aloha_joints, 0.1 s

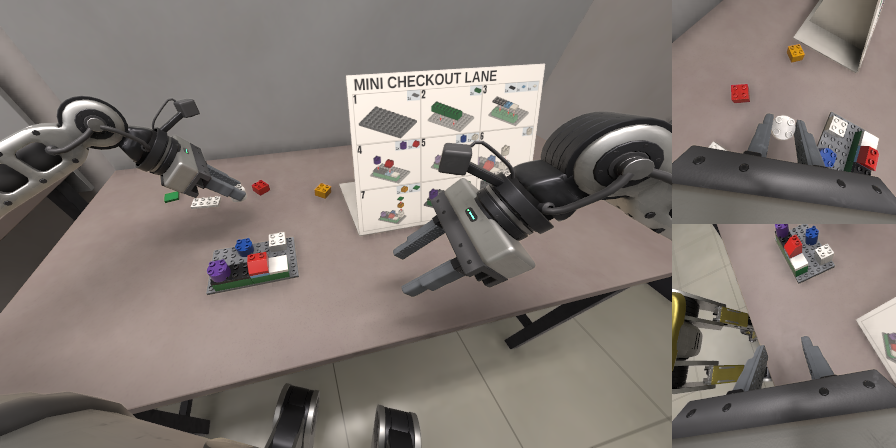R joints 68 48 -60 129 -78 76 -24, 307 -50 106, -12 58 -81, 98 20 0, 48. L joints 26 73 -17 114 -87 68 -20, 449 285 88, 42 -48 -77, -75 -66 0, 30. Torso joints 257. Base. Camera 119 15 372, 68 13 -72, 19 -98 0
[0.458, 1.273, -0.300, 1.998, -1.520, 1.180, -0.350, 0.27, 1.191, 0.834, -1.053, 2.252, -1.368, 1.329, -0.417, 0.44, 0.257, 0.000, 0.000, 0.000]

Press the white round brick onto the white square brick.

[0.465, 1.242, -0.322, 2.110, -1.502, 1.198, -0.364, 0.00, 1.191, 0.835, -1.053, 2.252, -1.368, 1.328, -0.417, 0.44, 0.257, 0.000, 0.000, 0.000]
